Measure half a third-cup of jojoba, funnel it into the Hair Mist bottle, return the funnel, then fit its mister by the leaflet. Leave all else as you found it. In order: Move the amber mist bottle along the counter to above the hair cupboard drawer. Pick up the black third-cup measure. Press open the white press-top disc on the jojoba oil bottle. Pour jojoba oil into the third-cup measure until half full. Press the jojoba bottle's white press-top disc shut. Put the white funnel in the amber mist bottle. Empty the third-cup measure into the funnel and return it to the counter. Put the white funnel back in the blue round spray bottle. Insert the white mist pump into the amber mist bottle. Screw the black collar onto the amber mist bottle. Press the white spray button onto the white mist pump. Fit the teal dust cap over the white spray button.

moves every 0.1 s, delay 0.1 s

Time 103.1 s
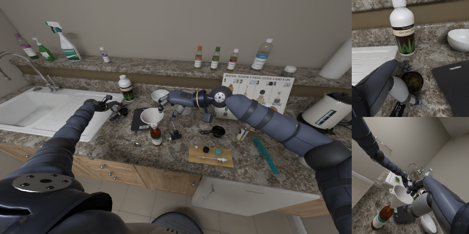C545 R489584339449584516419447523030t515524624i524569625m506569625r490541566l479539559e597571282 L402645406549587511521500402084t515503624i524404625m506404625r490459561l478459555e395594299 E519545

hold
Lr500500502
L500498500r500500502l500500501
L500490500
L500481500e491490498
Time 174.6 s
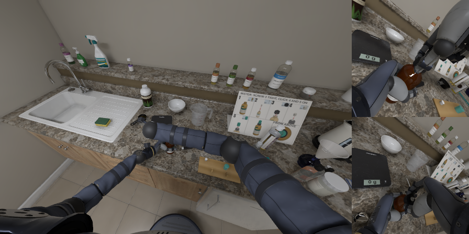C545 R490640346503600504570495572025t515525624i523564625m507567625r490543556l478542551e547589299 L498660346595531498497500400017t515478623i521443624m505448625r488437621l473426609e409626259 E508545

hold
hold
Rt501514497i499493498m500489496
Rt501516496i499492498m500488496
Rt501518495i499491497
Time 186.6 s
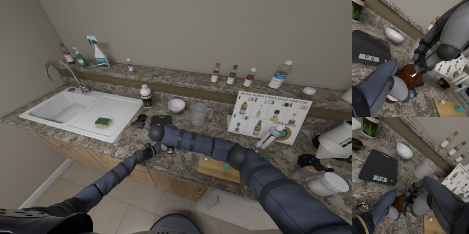C545 R489640345502600504542495591019t518530624i523559624m507568625r490543556l478542551e555596295 L498660346595531498497501400018t515478623i521442624m505448624r488438620l472426609e409626259 E508545

Rt498515495i499496498
hold
Rt497514496
hold
hold
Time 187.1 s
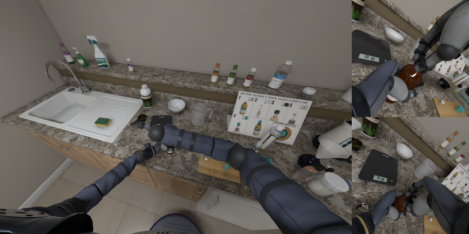C545 R489640345502600505542495591019t518530624i523559624m507568625r490543556l478542551e555596295 L498660346595531498497501400018t516478623i521442624m505448624r488438620l472426609e409626259 E508545

hold
hold
Rt497515495i500497499m499485493
hold
hold
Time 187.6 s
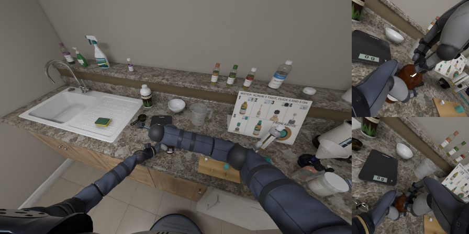C545 R489640345502600504542495591019t517529624i523559624m506568625r490543556l478542551e555596295 L498660346595531498498501400018t516478623i521442624m505448624r488438620l472426609e409626259 E508545

Rt496514495
hold
hold
hold
Lt502474494i499516494m500503499r500503499l501502500
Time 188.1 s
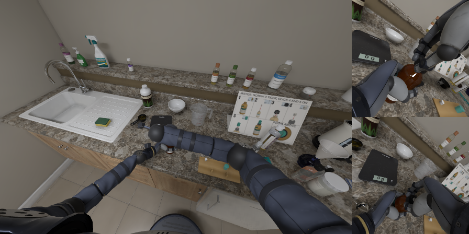C545 R489640345502600504542495591019t517530623i524558624m506568625r490543556l478542551e555596295 L498660346595531498498501400018t516478623i521442624m505448624r488438620l472426609e409626259 E508545

hold
hold
hold
Rt495514496i499499500m499484493
hold
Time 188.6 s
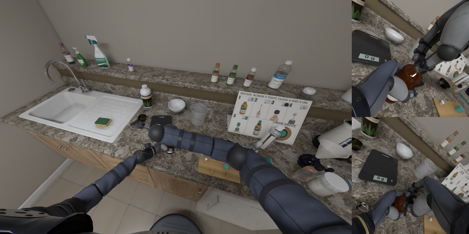C545 R489640345502600504542495591019t517529623i524558624m506568625r490543556l478542551e555596295 L498660346595531498498501400017t515478623i521443624m505448625r488438620l473426609e409626259 E508545

hold
hold
hold
hold
R501501499500506499500e495493504
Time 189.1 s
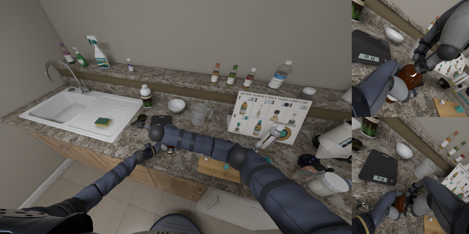C545 R489640345502600504542495591019t516529624i523559624m505568625r490543556l478542551e555596295 L498660346595531498498501400017t515478623i521443624m505448625r488438620l473426609e409626259 E508545

R501501500500513499500e489489506
R500501500499516500500e486489505
R501500500499515500500e486490505
R501500499500509499500
R501501499
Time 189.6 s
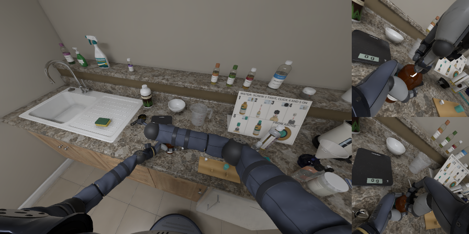C545 R489640346502600504560495580019t512529623i523558624m506568625r490543556l478542551e550592298 L499660345595531498497501400017t515478623i522443624m505448625r488438620l473426609e409626259 E508545

Rt502515496
hold
hold
hold
hold
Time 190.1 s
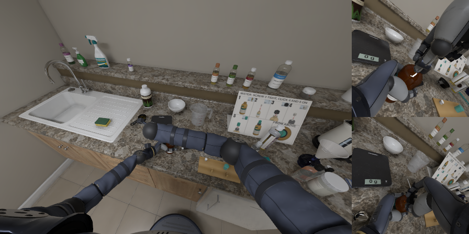C545 R489640346503600504562495578019t512529623i523557624m506568625r490543556l478542551e549591298 L498660345595532498497501400017t515478623i522443624m505448625r488438620l473426609e409626259 E508545

Rt503515496
hold
Ll499502500
hold
Rt504515496m499483492
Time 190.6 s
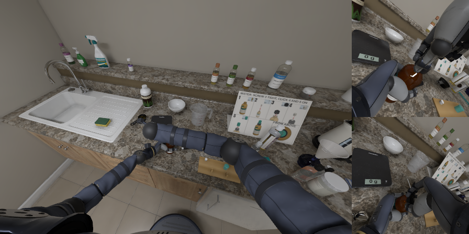C545 R489640346503600504562495578019t512529623i523557624m506568625r490543556l478542551e549591298 L498660345595531498497501400017t515478623i522443624m505448625r488438620l473426609e409626259 E508545

hold
hold
hold
hold
hold
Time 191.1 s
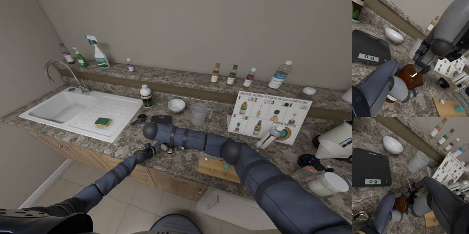C545 R489640346503600504562495578019t513529624i523557624m506568625r490543556l478542551e549591298 L498660345595531497497501400017t515478623i522443624m505448625r488438620l472425609e409626259 E508545

hold
hold
Rt505516496i500501500 Lt504474494
hold
hold
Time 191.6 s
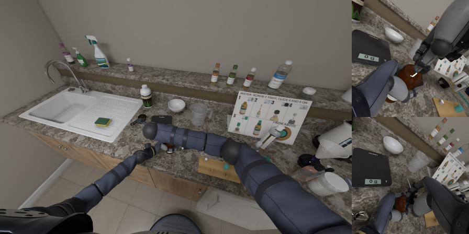C545 R489640346503600504562495578019t513529624i523557624m506568625r490543556l478542551e549591298 L498660345595531497497501400017t515478623i522443624m505448625r488438620l472425609e409626259 E508545

hold
hold
hold
hold
hold
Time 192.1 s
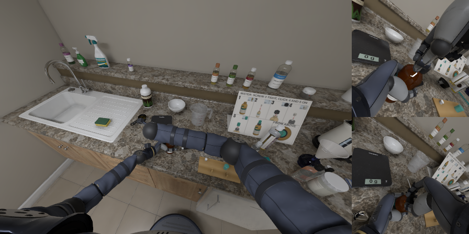C545 R489640346503600504562495579019t514529624i523558624m506568625r490543556l478542551e549591298 L498660345595531497497501400017t515478623i522443624m505448625r488438620l472425609e409626259 E508545

hold
hold
hold
hold
hold
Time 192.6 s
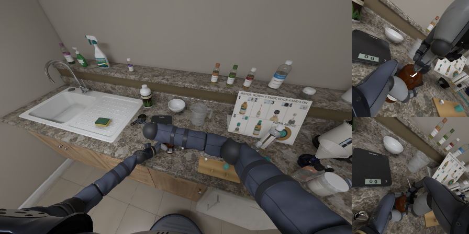C545 R489640346503600504562495579019t514529624i523558624m506568625r490543556l478542551e549591298 L498660345595531497497501400017t515478623i522443624m505448625r488438620l472425609e409626259 E508545

hold
hold
hold
hold
hold
